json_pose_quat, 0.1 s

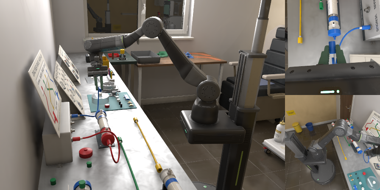R 648 -99 200, -13 50 -86, 97 24 -1, 16. Base. Camera 491 1222 663, -6 -93 -36, -100 6 3
{"arm": {"position": [0.648, -0.099, 0.200], "rotation": [0.212, -0.596, -0.757, -0.162], "gripper": 0.016}, "base": [0.000, 0.000, 0.000]}

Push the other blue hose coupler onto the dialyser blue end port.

{"arm": {"position": [0.652, -0.102, 0.166], "rotation": [0.211, -0.598, -0.756, -0.164], "gripper": 0.000}}
